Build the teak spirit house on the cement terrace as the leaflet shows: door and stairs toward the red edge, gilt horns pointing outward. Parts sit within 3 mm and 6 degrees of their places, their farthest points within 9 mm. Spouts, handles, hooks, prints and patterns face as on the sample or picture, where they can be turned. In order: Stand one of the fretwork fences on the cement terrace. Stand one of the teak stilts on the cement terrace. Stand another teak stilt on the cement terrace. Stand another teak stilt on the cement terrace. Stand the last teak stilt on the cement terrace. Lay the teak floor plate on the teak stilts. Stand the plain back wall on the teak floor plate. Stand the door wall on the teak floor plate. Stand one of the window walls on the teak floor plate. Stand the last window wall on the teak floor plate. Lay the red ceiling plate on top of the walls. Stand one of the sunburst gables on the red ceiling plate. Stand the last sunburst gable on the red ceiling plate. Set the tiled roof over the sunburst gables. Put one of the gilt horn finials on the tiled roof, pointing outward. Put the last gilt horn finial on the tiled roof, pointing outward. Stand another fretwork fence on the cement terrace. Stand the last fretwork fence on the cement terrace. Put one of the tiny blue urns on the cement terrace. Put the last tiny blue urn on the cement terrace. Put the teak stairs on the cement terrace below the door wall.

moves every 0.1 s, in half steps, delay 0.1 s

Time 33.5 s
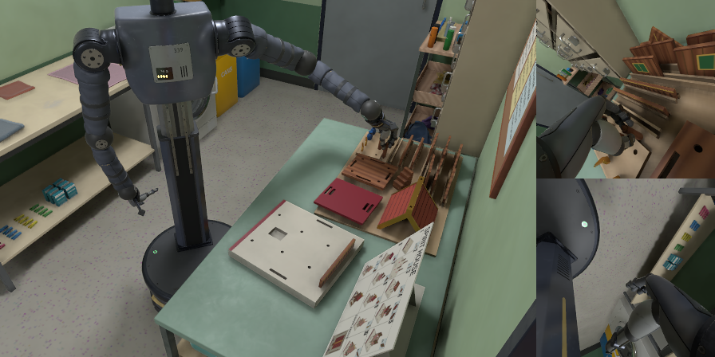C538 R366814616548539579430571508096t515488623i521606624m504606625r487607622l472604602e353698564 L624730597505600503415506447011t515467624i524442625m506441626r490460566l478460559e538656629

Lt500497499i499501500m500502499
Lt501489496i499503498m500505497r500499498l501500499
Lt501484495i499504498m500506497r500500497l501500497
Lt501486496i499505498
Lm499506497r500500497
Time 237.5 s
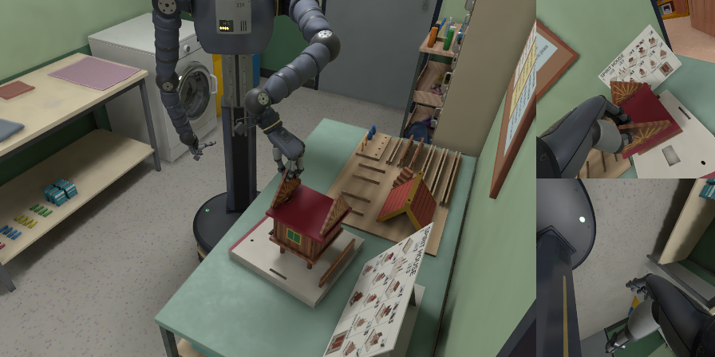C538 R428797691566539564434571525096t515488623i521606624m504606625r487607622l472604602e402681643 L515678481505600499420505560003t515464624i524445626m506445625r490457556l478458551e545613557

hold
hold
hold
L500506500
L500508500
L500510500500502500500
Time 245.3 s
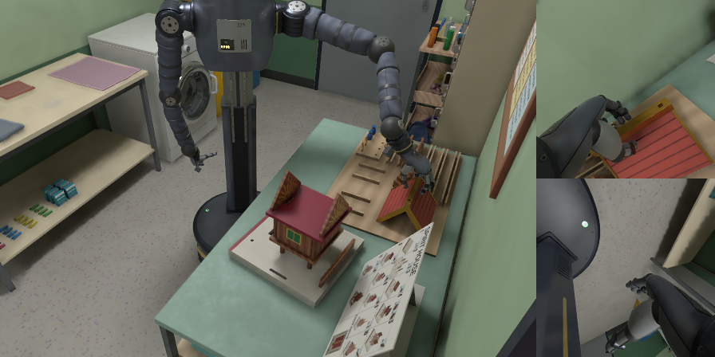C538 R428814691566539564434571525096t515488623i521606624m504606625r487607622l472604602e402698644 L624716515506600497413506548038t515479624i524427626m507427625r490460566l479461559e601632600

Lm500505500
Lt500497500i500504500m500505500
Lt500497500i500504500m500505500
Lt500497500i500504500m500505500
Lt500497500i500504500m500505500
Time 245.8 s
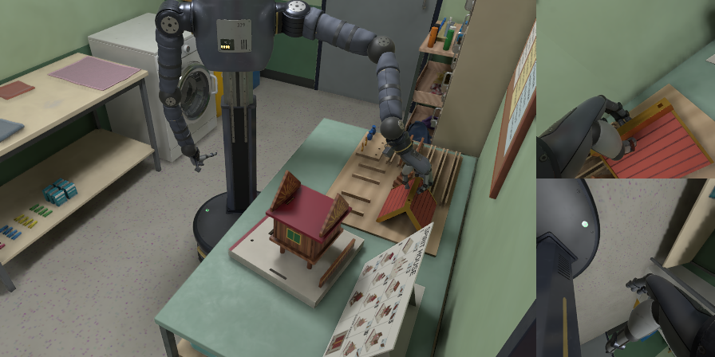C538 R428814691566539564434571525096t515488623i521606624m504606625r487607622l472604602e402698644 L624716515506600497413506548024t515474624i524435625m507435625r490460566l479461559e601632600

Lt500497500i500504500m500505500
Lt500497500i500504500m500505500
Lt500496500i500505500m499500500
Lt500496500i500505500m500498500
Lt500498500i499501500m500503499
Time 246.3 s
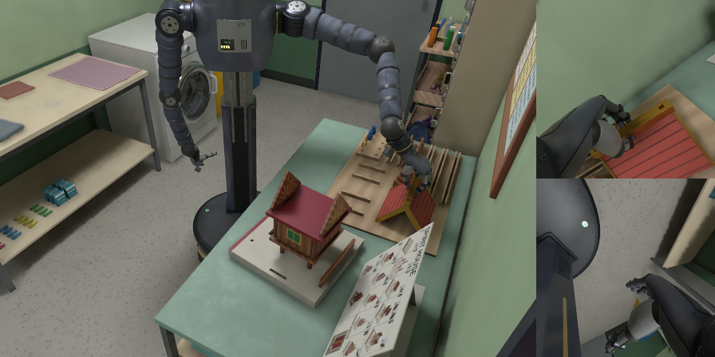C538 R428814691566539564434571525096t515488623i521606624m504606625r487607622l472604602e402698644 L624716515506600497413506548016t515471624i524440626m506439626r490460566l479461559e601632600

Lt501490497i499504498m500507498r500500499l500500498
Lt502483494i498508496m499510496r500500497l501500497
L500500500t502481493i498509496m499510496
Lt502481494i498510497r500500497l501499497
Lm500510496r500500497
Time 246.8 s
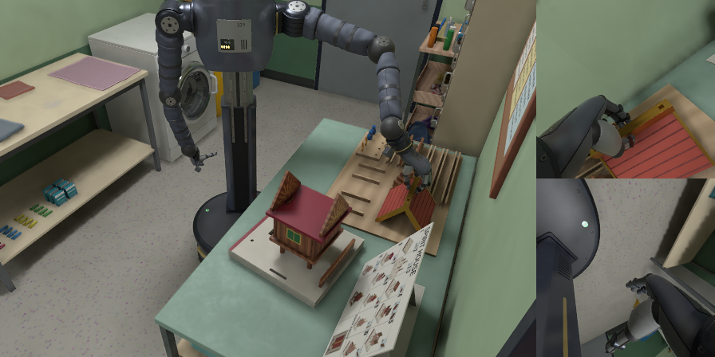C538 R428814691566539564434571525096t515488623i521606624m504606625r487607622l472604602e402698644 L624716515506600497413506549013t515469624i523441625m506441625r490460563l479461557e601632600

Ll500500498
Lr500500497l500500498
hold
Lr500499497l500499498
hold
L500496500
L500484500r499499498l500499499
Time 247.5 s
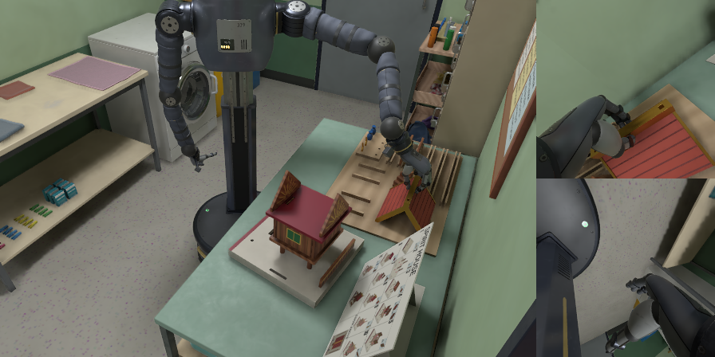C538 R428814691566539564434571525096t515488623i521606624m504606625r487607622l472604602e402698644 L624716515506600497413506548013t515469624i523442625m507442625r491459558l479459552e601632600

L500466500
L494442503499498501500
L490428504499492501500r500498499l500500499
L490446504498480504500
L491474502498468507500
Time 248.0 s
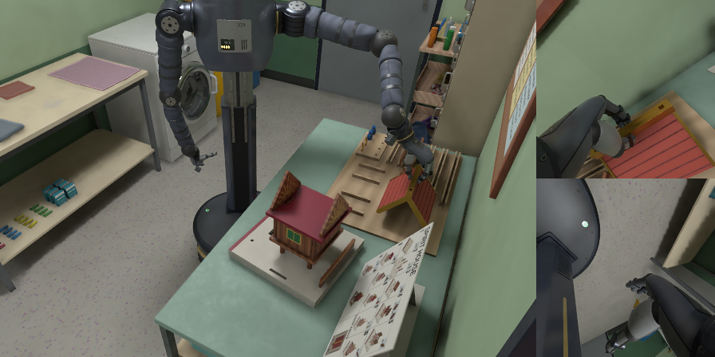C538 R428814691566539564434571525096t515488623i521606624m504606625r487607622l472604602e402698644 L623704515505600496411506544013t515470624i523442625m507442625r490457556l478458551e603628604

L490490501498464510500
L490490501497464508500e491494478
L490488504497464508500
L488488505497464508500
L488490505497464508500
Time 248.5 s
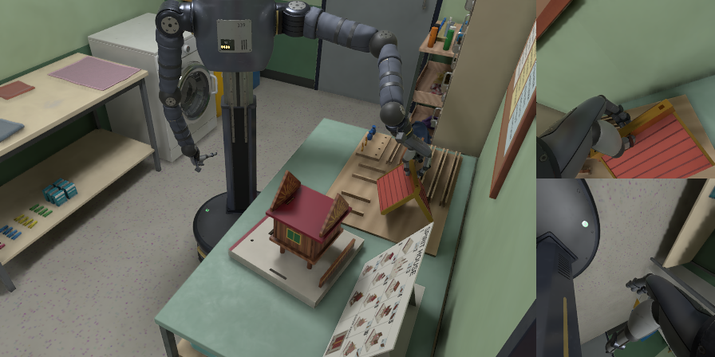C538 R428814691566539564434571525096t515488623i521606624m504606625r487607622l472604602e402698644 L620701516498600494401499512013t515470624i523442625m507442625r490457556l478459551e601627599

L487492504500464508500
L488492505500462508500
L488492505497464508500
L487490507497464508500
L486490505497464508500
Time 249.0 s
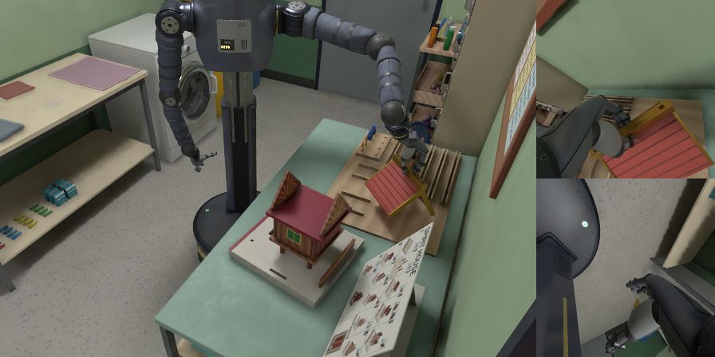C538 R428814691566539564434571525096t515488623i521606624m504606625r487607622l472604602e402698644 L617699517493599490402492481013t515470624i523442625m507442625r490457556l478459551e598627595

L487490504497464508500
L488492505497464508500
L487492507498464510500
L486492505498464510500
L488490505497464508500
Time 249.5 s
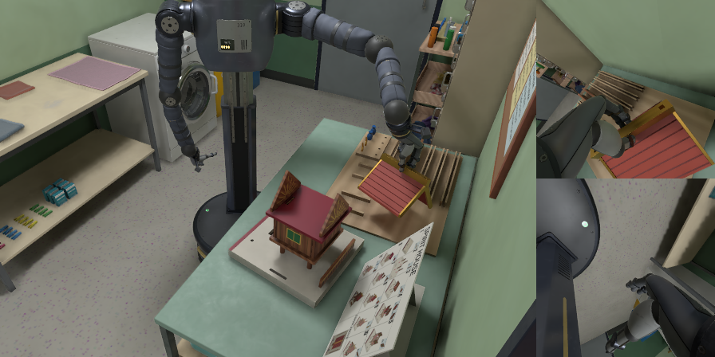C538 R428814691566539564434571525096t515488623i521606624m504606625r487607622l472604602e402698643 L613697518489598484418482446013t515470624i523442625m507442625r490457556l478459551e596628591

L490492504497464508500
L490492504497464508500
L490494504497464508500
L493492504497464508500
L491492502497464508500
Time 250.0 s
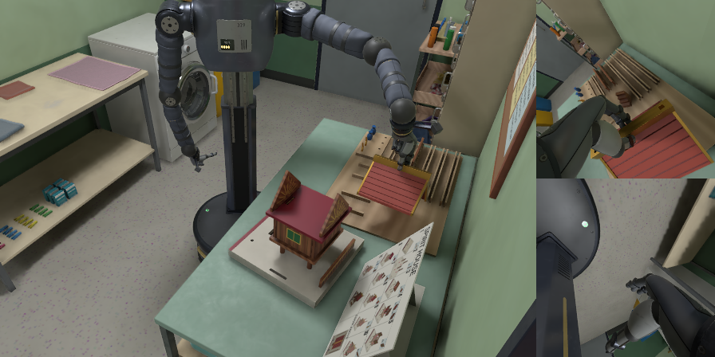C538 R428814691566539564434571525096t515488623i521606624m504606625r487607622l472604602e402698644 L611696519488597477443475422013t515470624i523442625m507442625r490457556l478459551e594629588

L490492504497464508500t501481494i499508497
L489492502497464508500
L490492504498464510500
L489492502495464510500
L490492504497464508500
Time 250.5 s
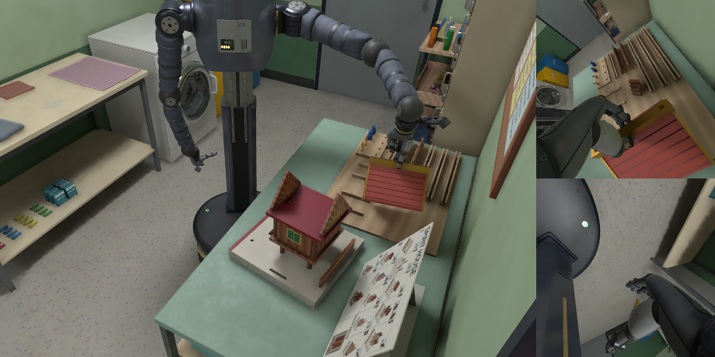C538 R428814691566539564434571525096t515488623i521606624m504606625r487607622l472604602e402698644 L608694519489595471472470409013t515470624i524442625m507442625r490457556l478459551e593629587

L490490504497464508500
L489492502497464508500
L490492501497464508500
L490492501497464508500
L487488501495464510500
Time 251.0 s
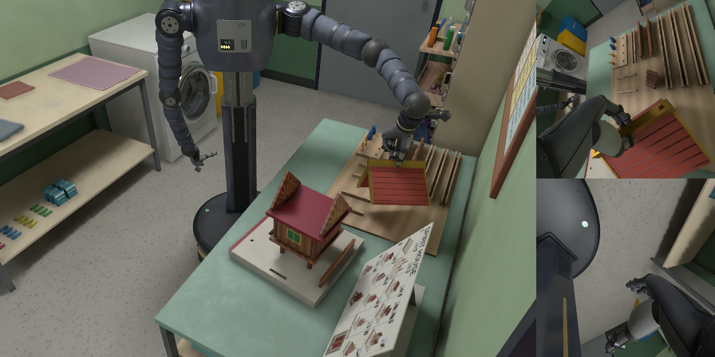C538 R428814691566539564434571525096t515488623i521606624m504606625r487607622l472604602e402698644 L605692519493593465510466407013t515470624i524442625m507442625r490457556l478459551e593630587

L477482499497464511500
L468474497498464510500
L456464494500464511500
L448456488500466511500
L443450482500466511500
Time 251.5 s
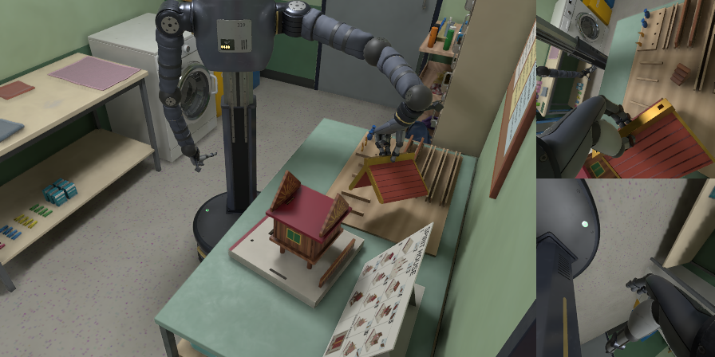C538 R428814691566539564434571525096t515488623i521606624m504606625r487607622l472604602e402698644 L597686518497592462545467417013t515470624i524442625m507442625r490457556l478459551e595629590

L440448479500464511500
L442446475500464511500
L442444472500464511500
L442444472500464511500e496482490
L445446472500464511500
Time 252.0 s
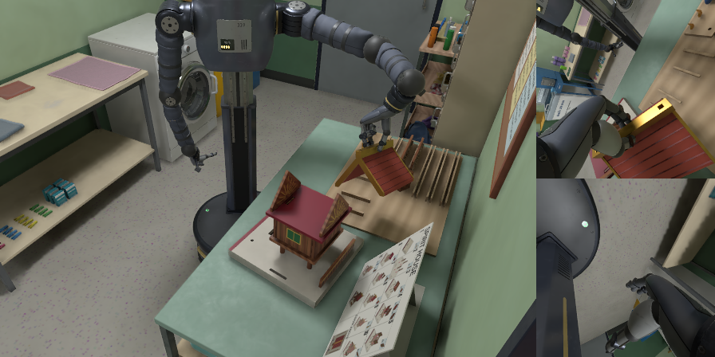C538 R428814691566539564434571525096t515488623i521606624m504606625r487607622l472604602e402698644 L581672511501592462573473437013t515470624i524442625m507442625r490457556l478459551e594627588

L447448472500464511500
L446450471498464513500
L448450469498464513500
L450452470500464511500
L452454468500466511500
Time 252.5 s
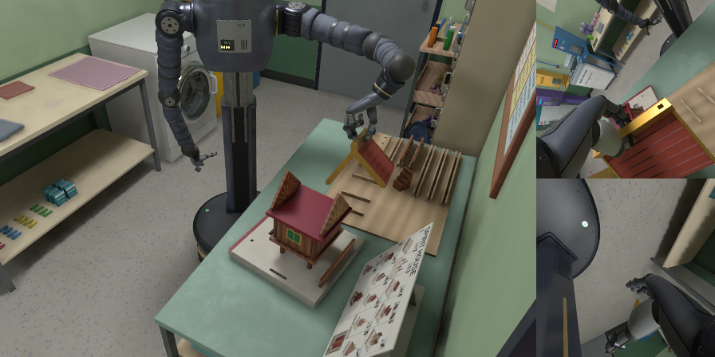C538 R428814691566539564434571525096t515488623i521606624m504606625r487607622l472604602e401698643 L567658503504593462592483466013t515470624i524442625m507442625r490457556l478459551e592624585

L452456468500466511500
L456458470505466512500
L460462469511466512500
L463464469514466512500
L464466470514468512500
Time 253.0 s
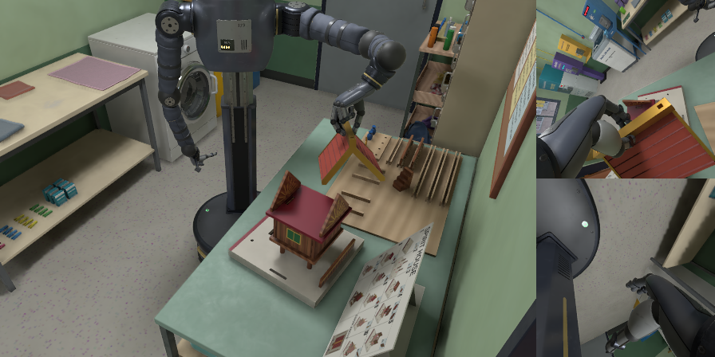C538 R428814691566539564434571525096t515488623i521606624m504606625r487607622l472604602e401698643 L555647494505595470600494497013t515470624i524442625m507442625r490457556l478459551e587620580

L466466469512468510500
L466468469512468510500
L466470469514468512500
L466472466515468511500
L468478465515468511500
